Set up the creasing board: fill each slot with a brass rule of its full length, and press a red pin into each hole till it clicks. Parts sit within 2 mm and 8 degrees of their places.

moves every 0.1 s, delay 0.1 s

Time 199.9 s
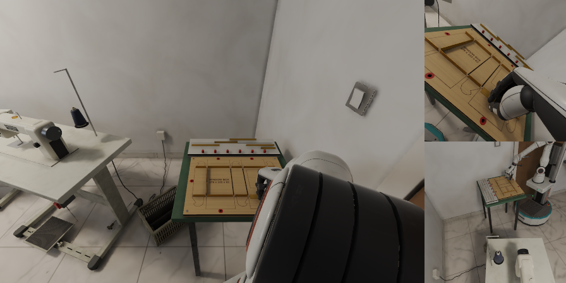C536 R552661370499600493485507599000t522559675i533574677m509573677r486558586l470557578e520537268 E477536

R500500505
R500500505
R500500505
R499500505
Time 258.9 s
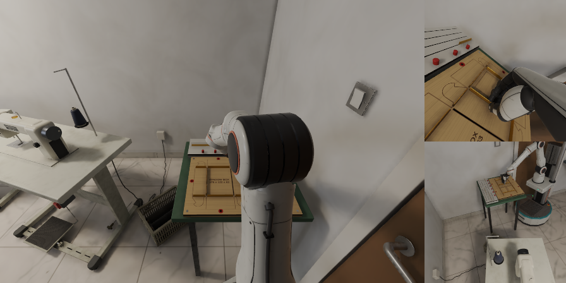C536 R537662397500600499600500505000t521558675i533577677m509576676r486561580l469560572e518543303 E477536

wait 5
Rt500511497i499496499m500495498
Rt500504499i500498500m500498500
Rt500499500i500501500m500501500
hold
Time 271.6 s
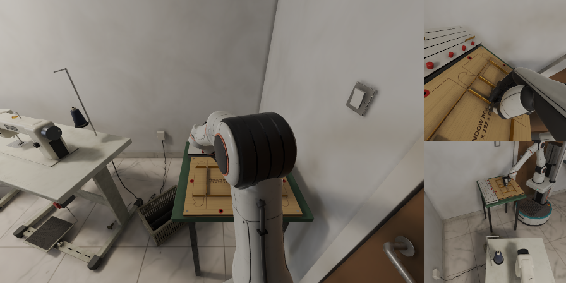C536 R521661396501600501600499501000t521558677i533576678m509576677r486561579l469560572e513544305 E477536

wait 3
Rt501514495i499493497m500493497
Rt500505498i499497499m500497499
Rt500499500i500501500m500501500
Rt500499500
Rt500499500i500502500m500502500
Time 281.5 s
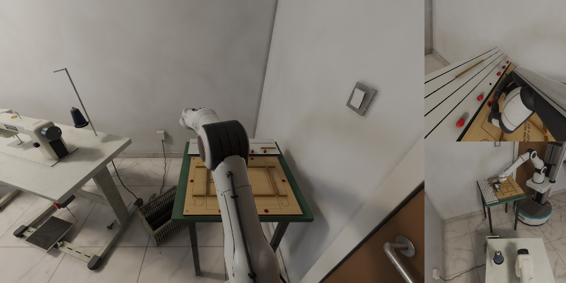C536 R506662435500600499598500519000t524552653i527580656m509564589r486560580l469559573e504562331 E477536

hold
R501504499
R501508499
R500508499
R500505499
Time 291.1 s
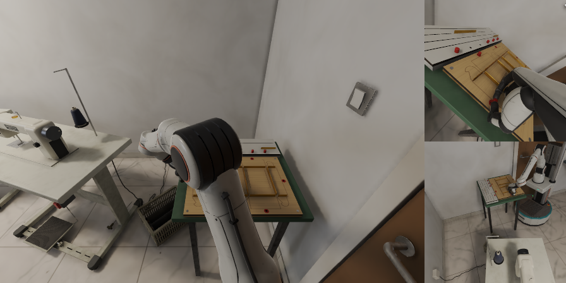C536 R472667392500600500598500518000t525552653i528580656m509564589r486561580l469559572e493552308 E477536

hold
hold
R501505499
R502508498499500500500
R502510498
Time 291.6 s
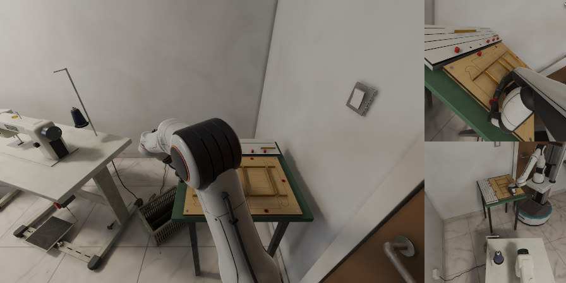C536 R472667392500600500598500518000t525552653i528580656m509564589r486561580l469559572e493552308 E477536

R502512498
R502513497t502521490
R502513497
R502511497
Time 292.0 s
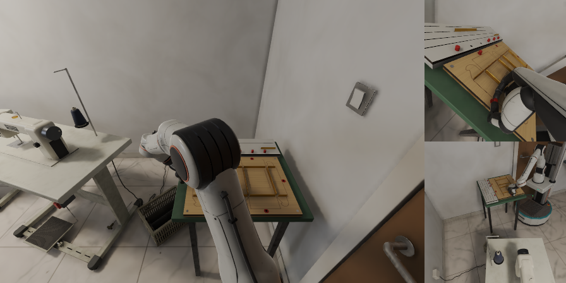C536 R472669392500600500598500518000t525552653i528580655m509564589r486561580l469559572e493552308 E477536

R502511497498500499500
hold
hold
R502505498499500500500t501516493i501484492
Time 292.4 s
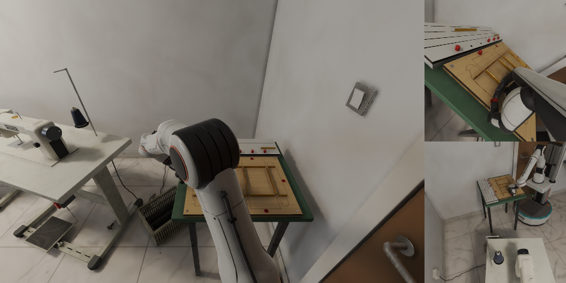C536 R472669392501600500598499518000t525552653i528580655m509564589r486561580l469559572e492552309 E477536

R501500499t500506498i500494498
R501498499500500500500t501499500i501500500
R501496499t501498500i502501500
R501492499t501498499i501502499
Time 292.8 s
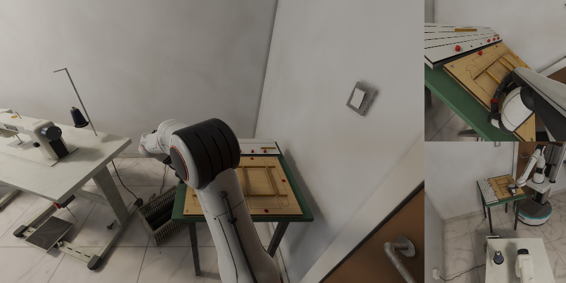C536 R472668392501600499598499518002t525549654i527582656m509564589r486561580l469559572e493552308 E477536

R501488500t500499499
R501482500
R501477500t499500501i499503501m500499506r500497504l501498504
R502480505t499499501i498503501m500498510r500496505l500498504
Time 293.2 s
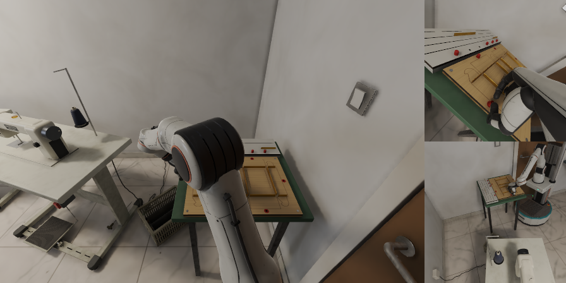C536 R472661392501600500598499518003t525548653i527583655m509563591r486560580l469558573e495550306 E477536

R504487513t499499501i498503501m500498511r500498509l501497505
R507494527t500499501m499500508r500499505l501499507
R510498540t500499501m499500506r500500503l501499505
R512500549r500500503l500500505
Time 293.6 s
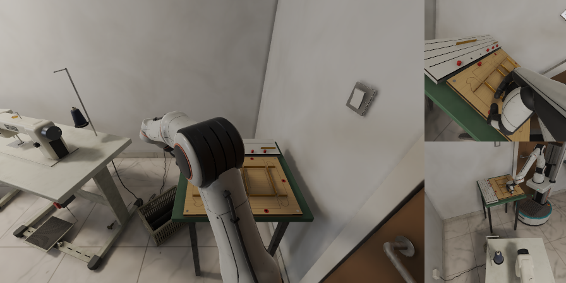C536 R474657401501600499598499518005t524547654i526586656m509562602r486558588l470556580e494552309 E477536

R513499551r500500503
R513499553r500500503
R513499554m500501501r500500503l501500501
R512499551
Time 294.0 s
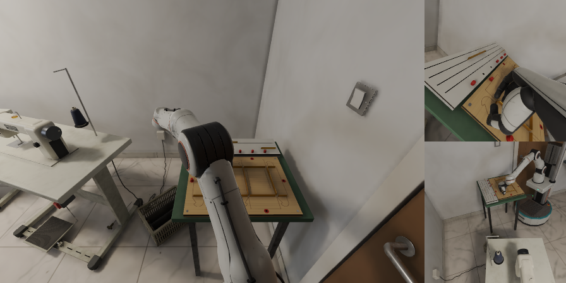C536 R480657427501600498598499518006t525547654i526586656m509561605r486557592l469556584e492566327 E477536

R511500544
R508503531
R504506518
R502509509
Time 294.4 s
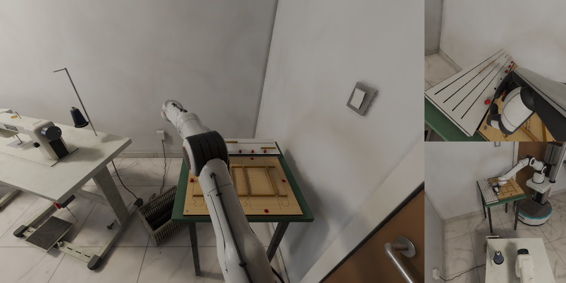C536 R485657444501600498598500518006t525547654i526586656m509562605r486557593l470556584e494575340 E477536

R501511502
R500511499
R499509499
R500507499
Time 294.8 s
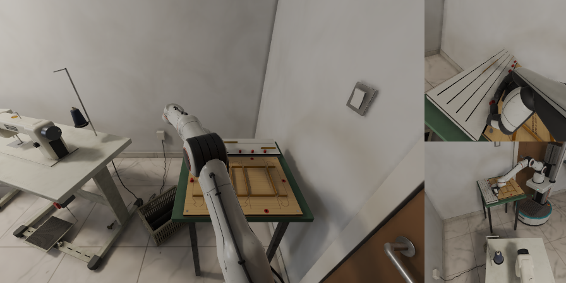C536 R483663442501600499598499518006t525547654i526586656m509562605r486557593l470556584e491578338 E477536

R501504499
R501501500
hold
hold
hold
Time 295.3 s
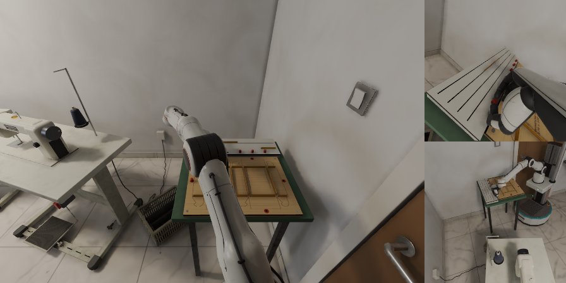C536 R483665442501600499598499518006t525547654i526586656m509562605r486557593l470556584e491579338 E477536

Rt500505500i500496500
hold
Ri500495500
Rt500498500i501495500
Rt500506496i501493496m500500498r500500499l500500499
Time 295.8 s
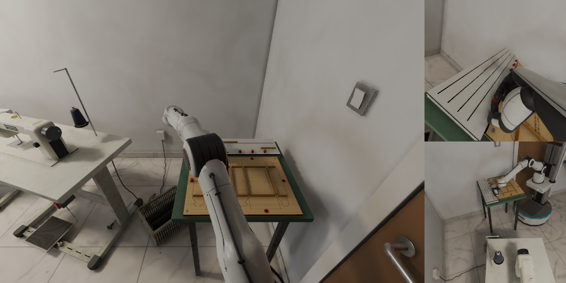C536 R483665442501600499598499518000t525551655i525583657m509562605r486557593l470556584e491579338 E477536

Rt502515492i503486492m500500495r500500496l500500496
Rt503523488i504481488l501500496
Ri503482489m500500495r500500496l501501496
Rt503522489i504481489m500500496r500500496l501501496
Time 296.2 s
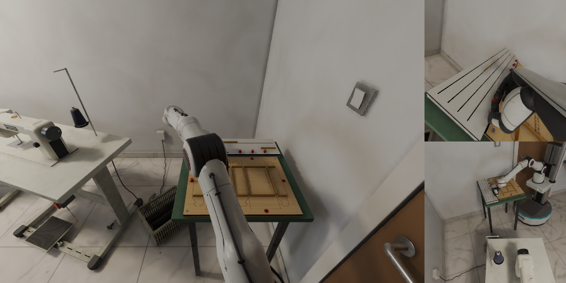C536 R483665442501600499598499518000t524552653i527580655m509562600r486557589l470556580e491579338 E477536

Rm500500496r500500496
R500497499t505521489m500500496r499501496l500501497
R501494499m500500496r499501496l500501497
R501488499m500500496r500501496l500501497
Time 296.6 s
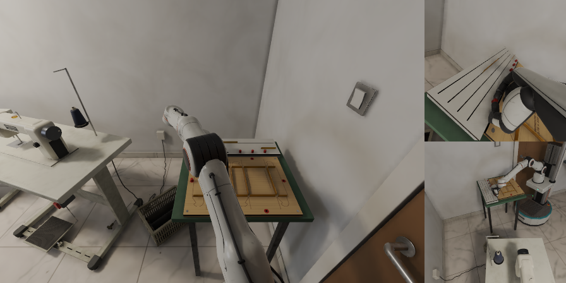C536 R483664442501600499598499518000t524552654i526581655m509562594r486558584l470558576e491578338 E477536

R501482499m500500496r500501496l500501497
R501481496
R502486491m500501497r499502498l500501498
R505492481
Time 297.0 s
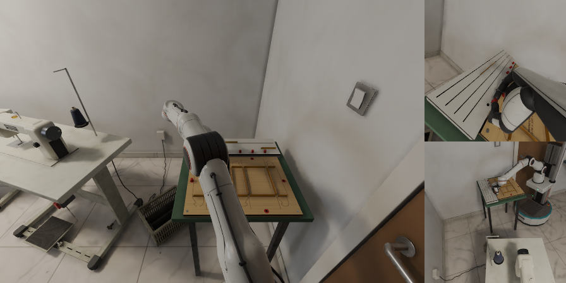C536 R484657440501600499598500518000t524552654i526581655m509562590r486559580l469559573e492575335 E477536

R508496468
R511499457
R512500452
R513499450
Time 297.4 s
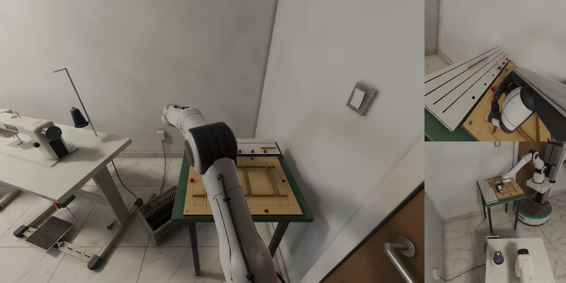C536 R488657424500600500598500518000t524552654i526581655m509563589r486560580l469559572e496560322 E477536

R513499449
R513499449
R513500450
R513500451
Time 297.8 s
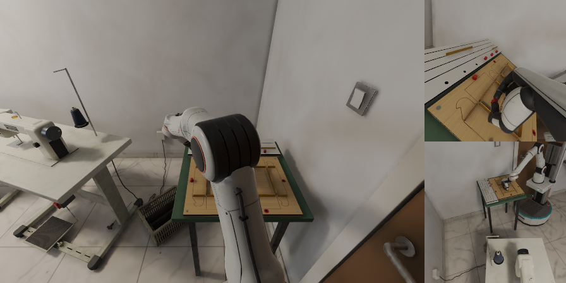C536 R493657402500600501598500518000t524552654i526581655m509563589r486560580l469559572e503548306 E477536

R513500450
R512499450
R512499449
R513499450
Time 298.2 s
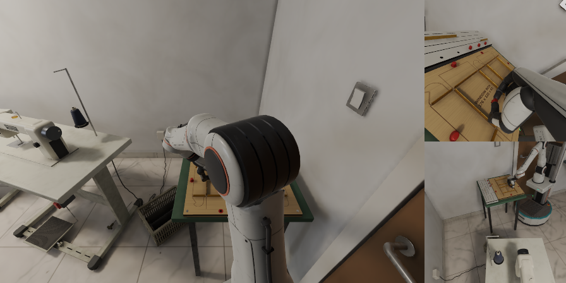C536 R500656386500600501598500519000t524552654i526581655m509563589r486560580l469559572e511541296 E477536

R513500450
R512500452
R511499456t505522488m500501500r500501499
R509501465
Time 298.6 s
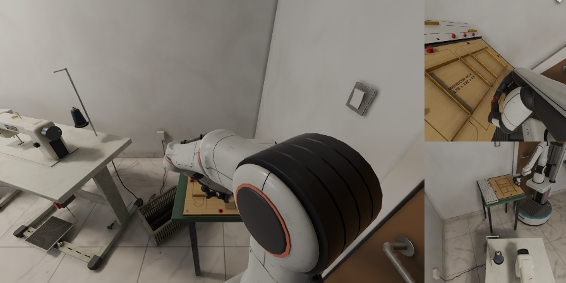C536 R506656362500600501598499519000t524552654i526581655m509563589r486560580l469559572e522537276 E477536

R506504477
R503507489
R501510496
R500510500
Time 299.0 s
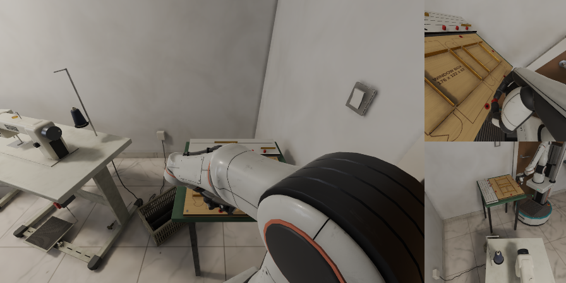C536 R508659356501600500598499519000t524552654i526581655m509564589r486561579l469559572e524537273 E477536

R500507501
R500504500
hold
hold
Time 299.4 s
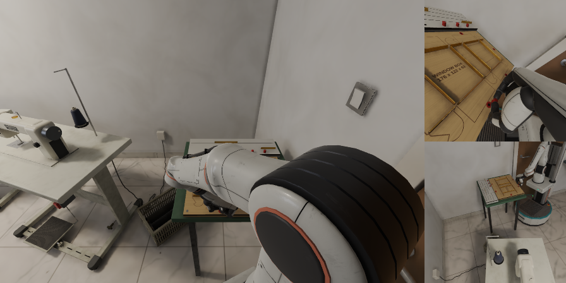C536 R508661355501600499598499519000t524552654i526581655m509564589r486561579l469559572e523537274 E477536

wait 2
R500500501
hold
R500500501
hold
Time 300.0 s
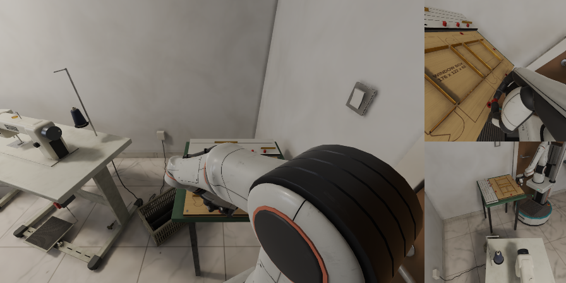C536 R507661356501600499598499519000t524552654i526581655m509564589r486561579l469559572e522537274 E477536

hold
Rt506522488i504481490
hold
R500503500
R500507499
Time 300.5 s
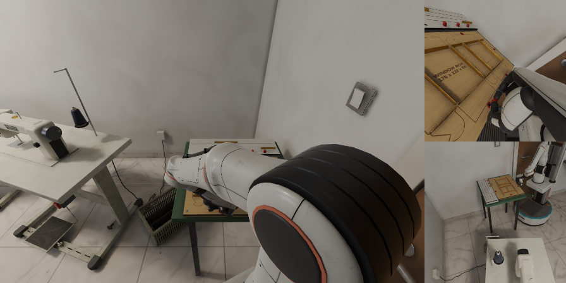C536 R507661356501600499598499519000t526552654i526581656m509564589r486561579l469559572e522537274 E477536

R500507499t502520489i504483491
R500506500t501516492i503486493m500501499r500501499l500501499
R500505500t501512494i501490495m500501498r500502498
R501504499t502510496i497491496
